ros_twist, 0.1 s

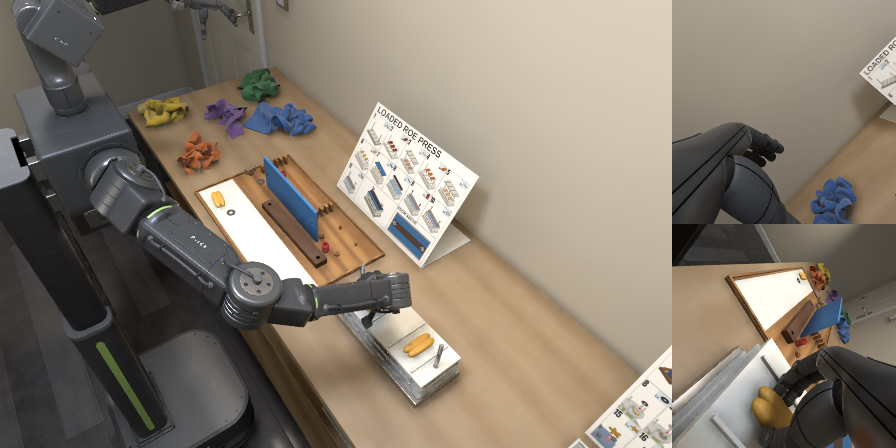R 477 -464 104, 29 2 -96, -7 100 0, 29, tips 13 17 105, 20 59 105, 5 58 105, -8 36 49, -18 34 44. L 511 345 452, 20 -2 -98, -98 9 -20, 81, tips 13 10 103, 18 -89 104, 3 -90 105, -11 -90 102, -24 -88 86. Base. Camera 10 -1002 1082, 39 58 -71, 83 -55 0

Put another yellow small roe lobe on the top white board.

right_twist: {linear: {x: 0.001, y: 0.000, z: 0.010}, angular: {x: 0.00, y: 0.00, z: 0.00}}
right_gripper: {position: 0.031}
right_thumb: {thumb_x: 0.000, thumb_y: 0.000, thumb_z: 0.000}
right_index: {index_x: 0.001, index_y: 0.011, index_z: 0.001}
right_middle: {middle_x: 0.000, middle_y: 0.000, middle_z: 0.000}
right_ring: {ring_x: 0.000, ring_y: 0.000, ring_z: 0.000}
right_little: {little_x: 0.000, little_y: 0.000, little_z: 0.000}
left_twist: {linear: {x: 0.000, y: 0.000, z: 0.000}, angular: {x: 0.00, y: 0.00, z: 0.00}}
left_gripper: {position: 0.081}
left_thumb: {thumb_x: 0.000, thumb_y: 0.000, thumb_z: 0.000}
left_index: {index_x: 0.000, index_y: 0.000, index_z: 0.000}
left_middle: {middle_x: 0.000, middle_y: 0.000, middle_z: 0.000}
left_ring: {ring_x: 0.000, ring_y: 0.000, ring_z: 0.000}
left_little: {little_x: 0.000, little_y: 0.000, little_z: 0.000}
cmd_vel: {linear: {x: 0.000, y: 0.000}, angular: {z: 0.00}}
